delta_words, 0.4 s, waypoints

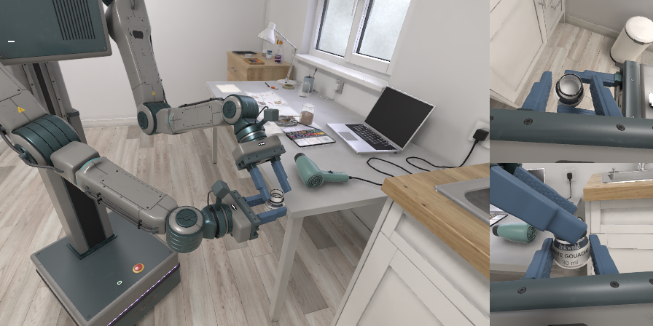R 91 381 451, 88 5 47, 47 0 -88, 43. L 90 342 452, 43 64 -64, -83 0 -56, 48. Camera 528, 3 52 85, 100 -6 0

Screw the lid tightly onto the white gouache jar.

R right 0 close 10 L left 5 up 18 away 20 tipaway 0
